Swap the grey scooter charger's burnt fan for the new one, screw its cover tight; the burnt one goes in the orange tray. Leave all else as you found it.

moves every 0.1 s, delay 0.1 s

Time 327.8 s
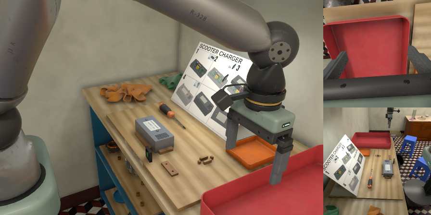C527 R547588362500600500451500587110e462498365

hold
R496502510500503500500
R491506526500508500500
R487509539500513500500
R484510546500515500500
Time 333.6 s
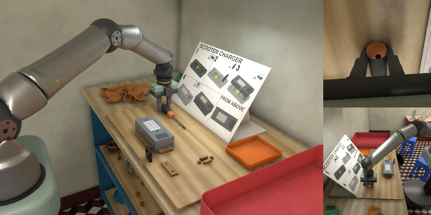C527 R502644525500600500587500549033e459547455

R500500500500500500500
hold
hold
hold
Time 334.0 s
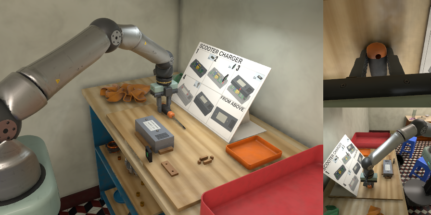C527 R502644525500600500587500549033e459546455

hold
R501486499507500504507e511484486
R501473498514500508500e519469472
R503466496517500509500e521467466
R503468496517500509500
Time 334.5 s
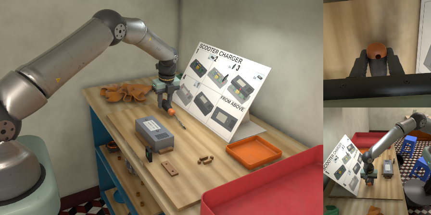C527 R502635524491598517587500549033e465536446

R504469493517500509500
R505469490517500509500
R506471489517500510500
R507473488517500510500
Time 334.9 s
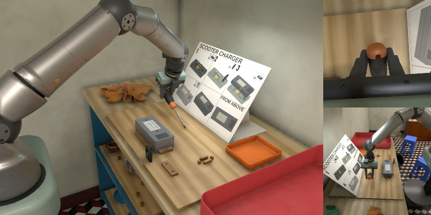C527 R504623521479590538587499549033e472528433

R508475486517500510500
R508476484517500509500
R510478483517500509500
R510479482517499510500
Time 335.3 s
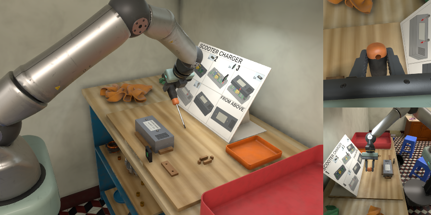C527 R508612515468573560588499548033e483526415

R511482480517499510500
R512483479517500509500
R512486478517500509500
R512487477517500509500e519526460
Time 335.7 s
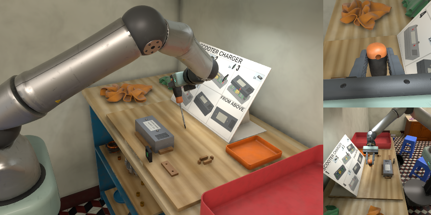C527 R513604506458550576587500549033e492531397

R513490476517500510500
R513492475517500510500
R513495475517500509500
R513497476516500508500
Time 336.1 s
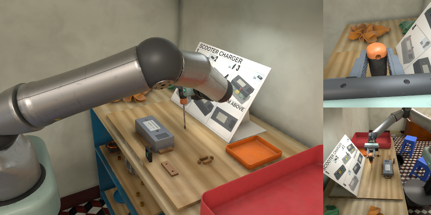C527 R519600495453523585587500548033e500543381

R508502485510500505500
R502505496
R500506501496499499500
R501507500492500497500
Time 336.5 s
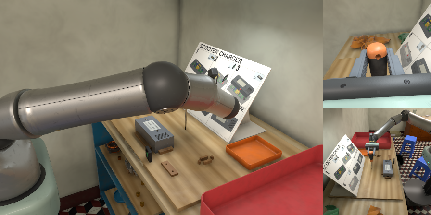C527 R522600490451510587587500549034e503552375

R500508499488500494500
R500509499484500492500
R500509500482500491500
R501509499482500490500
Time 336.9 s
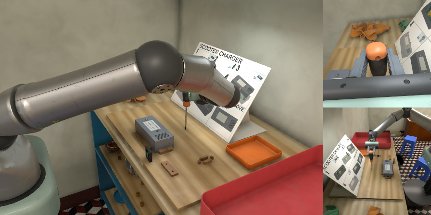C527 R522601490453532582587500549033e499540379

R501509499482500490500
R501508499482500491500
R501507498482501490500
R502507498482501490500
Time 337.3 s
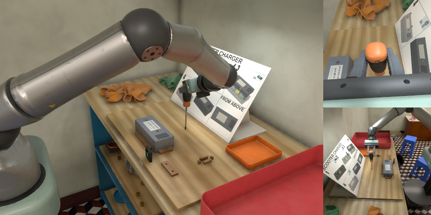C527 R522603489459555573587500549032e494531386

R501506498483500491507
R501505498483500491500
R502505498482500491500
R501505498482500491500
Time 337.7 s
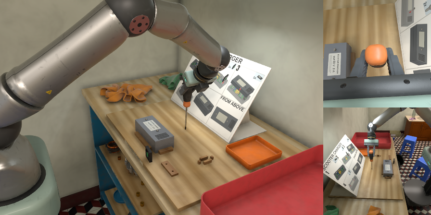C527 R523605488468576557587500549032e486521395

R501504498483500491500
R502504497483501491500
R502504497482500491500
R501504497483500491500
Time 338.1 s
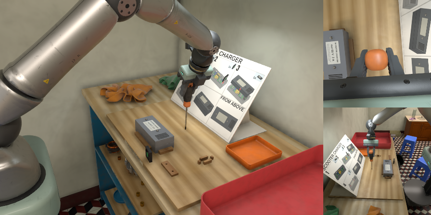C527 R523606487480591536587500549032e478515407

R501504497483500491500e486497523
R501504498483500491500
R501504498483500491500
R501504498484500491500
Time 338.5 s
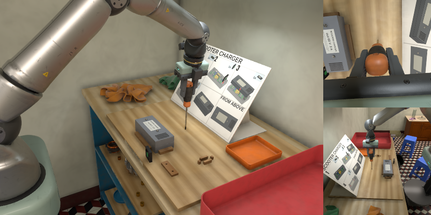C527 R524607486495599509587500549032e470514420

R501503498490500494500
R501503499496500498500
hold
hold
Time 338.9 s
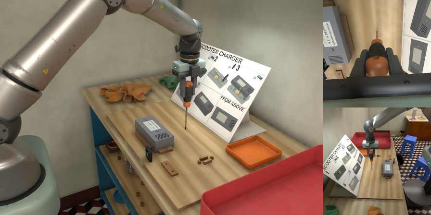C527 R524607485500600500587500549032e467514423

R499503503
R498504504
hold
hold
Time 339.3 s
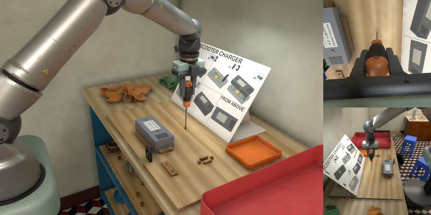C527 R524607486500600500587500549032e467515424

hold
R499487501500500500490
R499470501
R495456500501503500500
R487457499500507500500
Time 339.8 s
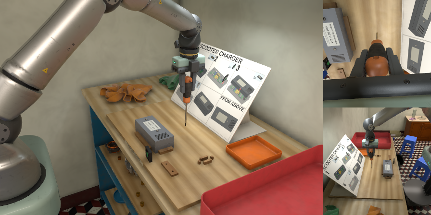C527 R524601486500600500587500549032e466513423

R471471498500516500500
R456489496500524501500
R450497494500528501500
R449499495500528500500
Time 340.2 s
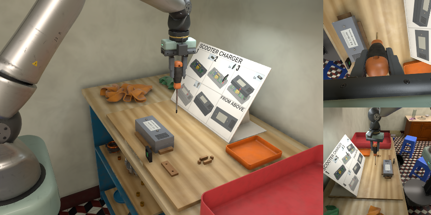C527 R509589485500600500598500521032e451500418

R452500495500527500500
R457501495500524500500e476485490
R470504497500517501500
R483508499500510501500
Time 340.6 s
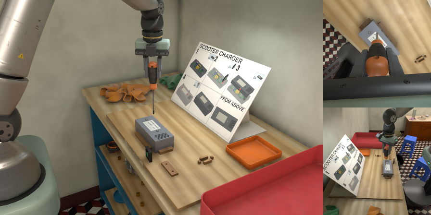C527 R489589482500600501599500483032e440493414

R493506500
hold
hold
hold
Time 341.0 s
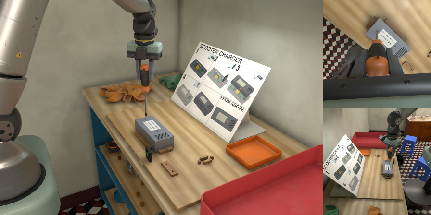C527 R486591482500600500597500477032e439493414

R501506500
R501512500
R501511501
R500507500500497500500
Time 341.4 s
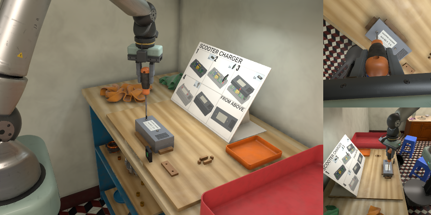C527 R486594482499600501597501478032e441494416

R500504500499478499500
R500504500499458499500
R501504500500450500500
R502504499500449500500
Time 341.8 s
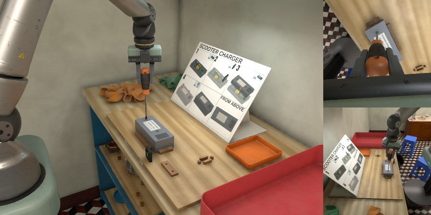C527 R486594482500600500598500520032e442494415

R501504500500448500500
R501503500500448499500
R500503500500448499500e511503493
R501503501500448499500
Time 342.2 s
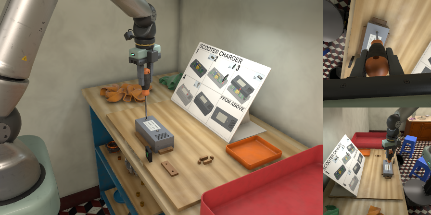C527 R486595482500600500546500589032e447495412

R501503500500449500500
R501503501500449500500
R500503501500448499500
R500503501501448499500
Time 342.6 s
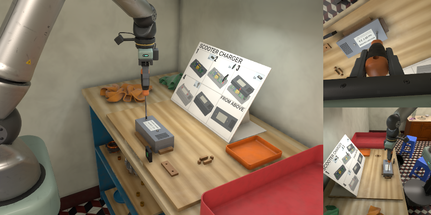C527 R486594483500600499479501598032e450496410

R501503500501448500500
R501503501501448500500e515505491
R500503501501448500500
R500503500501448500500
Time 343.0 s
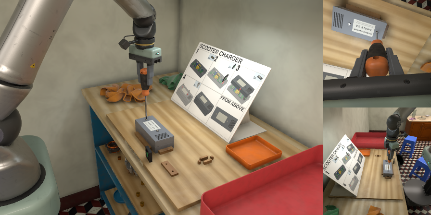C527 R486594482500600499411500545032e456498406

R500503501501449500500
R500503501501448500500
R500503500501448500500e517508491
R499503500501448500500
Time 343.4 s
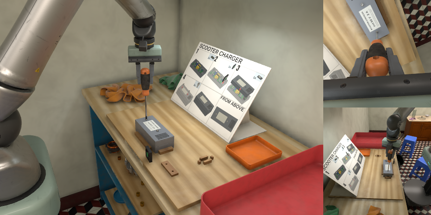C527 R486594482501600499405500469032e462500403

R500503500501448501500
R500503500500448501500
R500503500500448501500
R499503500500449501500e520514490
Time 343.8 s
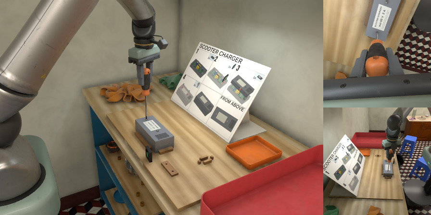C527 R486594482501600499456500410032e469504400

R500503500500448501500
R500503499500448501500
R500503499500448501500
R500503499500448501500
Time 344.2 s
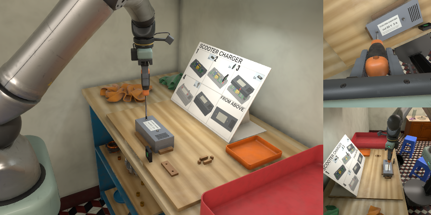C527 R486594482501600500523499403032e475509397

R501503499500448501500e521520492
R501503500500452501500
R501503500500470501500
hold
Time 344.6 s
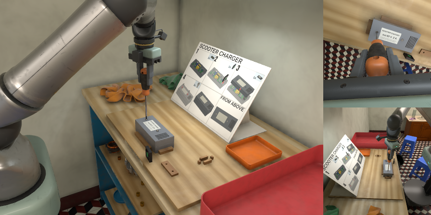C527 R486594482500600500582500442032e482516394

hold
hold
R500499500500506500500
R500495500500514500500
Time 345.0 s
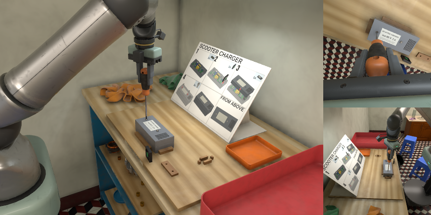C527 R486594482500600500583500444032e483517394

R500494500500530500500
R500497500500546500500
R500500500500552500500e484485505
R499500500500553500500
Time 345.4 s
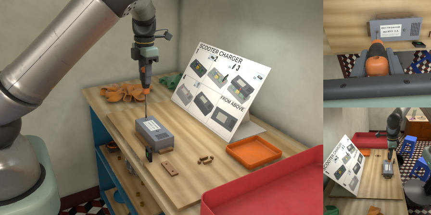C527 R486593482500600500534500406032e477510396

R500499500500553500500
R499499501500553500500
R500500501500553500500
R500500500500553500500e485490508
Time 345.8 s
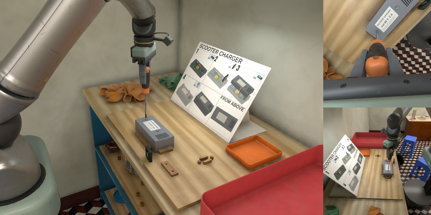C527 R486593482500600500454500411032e468504399

R500499500500554500500
R500500500500553500500
R500500501500553500500
R501500500499553500500
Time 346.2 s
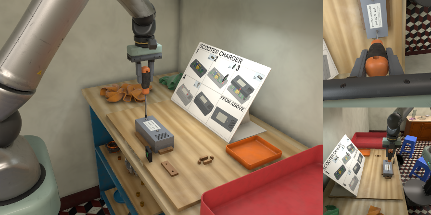C527 R486593483500600500404500474032e461500403

R501499500500553500500
R500500501500554500500e489495507
R500500500500554500500
R501500500500553500500
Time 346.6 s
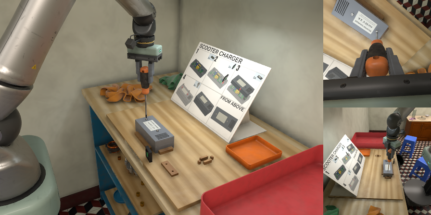C527 R486593483500600500410500544032e457498405

R500499500500553500500
R501499500500553500500
R501500500500553500500
R500500500500553500500
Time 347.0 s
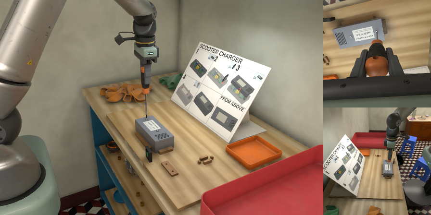C527 R486593483500600500471500596032e451496409

R500500499500553500500e492498505
R500500499500554500500
R500500499500554500500
R500500500500553500500
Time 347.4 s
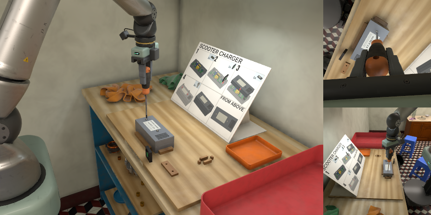C527 R486593482500600500560500580032e446495412

R500500500500553500500
R500500500500554500500
R499500499500554499500
R500500499500551499500
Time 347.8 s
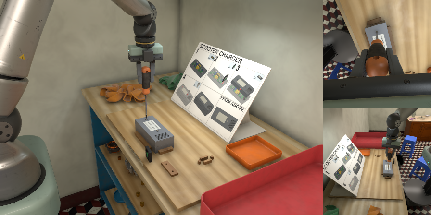C527 R486593482500600500598500521032e443494414

R500499500500538500500e497500502
R500500500500524500500
R500500499500519500500
R499500500500518500500
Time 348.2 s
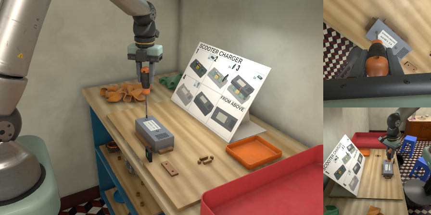C527 R486593482500600500594500465032e440494415

R499500500500518500500e490501509
R500500500500516500500e480501516
R499499501500509500500
hold
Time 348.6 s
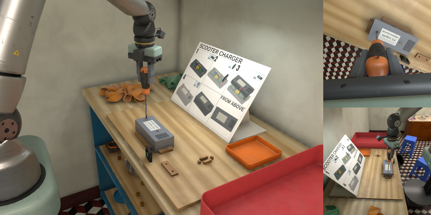C527 R486593482500600500584500446032e435494419

hold
hold
R499504500
R499507499500497500500
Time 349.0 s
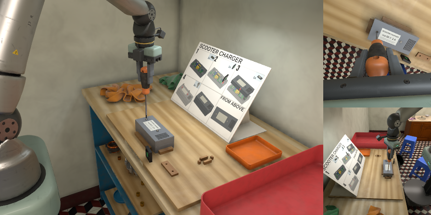C527 R486593482500600500584500446032e434494420

R500505500500477500500
R500503500500456500500
R501503500500447501500
R501503500500445500500
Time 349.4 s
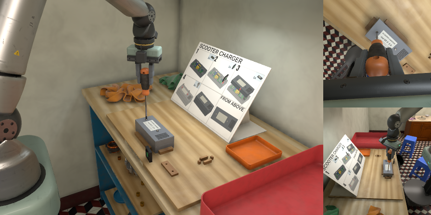C527 R486594482500600500600500498032e437494418

R500503501500445500500
R500503501500445500500
R501503501500445500500
R501503501500445500500
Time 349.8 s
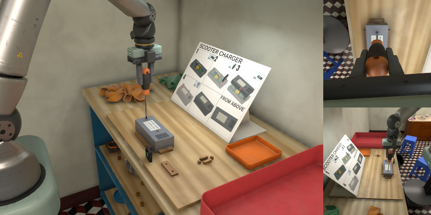C527 R486594482500600500569500573032e441494416

R500503501500445500500
R500503501500445500500
R500503501501445500500
R500503500501445500500
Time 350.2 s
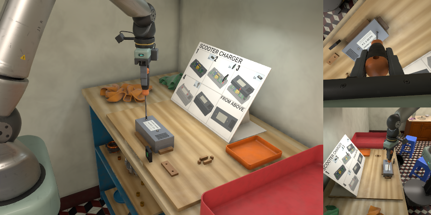C527 R486594483500600499503501600032e443495414

R500503501501445500500
R500503501500445500500
R500503501500445500500
R500503501501445501500
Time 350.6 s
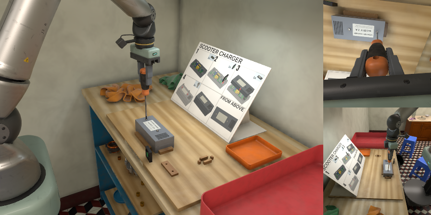C527 R486594483500600499428501569032e447495412

R500503501501445501500
R500503501501445500500
R499503500501445500500
R500503500501445501500e516505490
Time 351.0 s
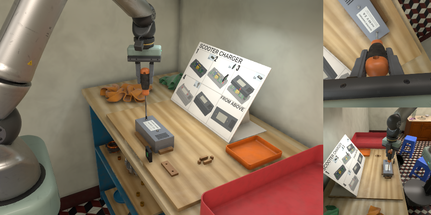C527 R486594483500600499400500492032e452496409

R500503500501445501500
R500503500501445501500
R499503500500445500500
R500503500500445500500
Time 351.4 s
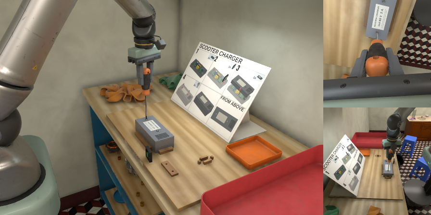C527 R486594482501600500439500421032e458498405

R500503500500445501500
R501503500500445501500
R500504500500445501500
R501504499500445501500e522513489
